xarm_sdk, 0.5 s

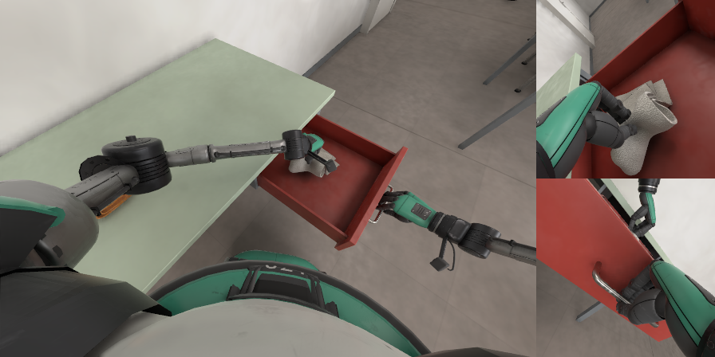R 377 -322 694, 38 26 -89, 46 78 43, 0, tips 15 39 124, 20 50 126, 4 47 125, -13 54 122, -28 48 109. L 511 -76 741, 8 -5 -100, -86 50 -10, 1, tips 17 -35 124, 21 -52 126, 4 -51 127, -12 -44 119, -27 -49 110. Base. Head 9 54. Camera 123 11 1277, 47 9 -88, 15 -99 -2
right.set_servo_cartesian([377.0, -322.0, 694.3, 154.3, 10.1, 144.9])
right.set_gripper_position(0)
right.move_thumb(14.7, 38.8, 124.3)
right.move_index(20.5, 50.4, 125.6)
right.move_middle(4.3, 46.7, 124.6)
right.move_ring(-12.7, 53.6, 122.1)
right.move_little(-28.4, 48.1, 109.1)
left.set_servo_cartesian([510.5, -76.2, 741.5, -174.5, 0.1, -120.1])
left.set_gripper_position(13)
left.move_thumb(17.1, -35.1, 124.5)
left.move_index(21.5, -52.3, 126.2)
left.move_middle(4.2, -50.8, 127.1)
left.move_ring(-11.8, -44.0, 119.0)
left.move_little(-27.1, -48.6, 109.7)
base.move(0.0, 0.0, 0.0)
head.move(8.6, 54.4)

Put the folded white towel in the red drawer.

right.set_servo_cartesian([377.9, -323.7, 694.4, 154.3, 10.3, 144.8])
right.move_thumb(15.0, 51.3, 120.2)
right.move_index(19.8, 40.9, 122.5)
right.move_middle(4.5, 43.6, 122.9)
right.move_ring(-12.4, 51.6, 121.1)
right.move_little(-28.5, 48.2, 109.1)
left.set_servo_cartesian([485.0, -58.5, 719.3, -180.6, 0.2, -120.1])
left.set_gripper_position(0)
left.move_thumb(22.1, -80.1, 99.5)
left.move_index(17.9, -24.8, 112.5)
left.move_middle(5.2, -34.1, 117.4)
left.move_ring(-11.6, -44.1, 118.7)
left.move_little(-27.5, -49.2, 109.6)
base.move(0.0, -0.1, 0.0)
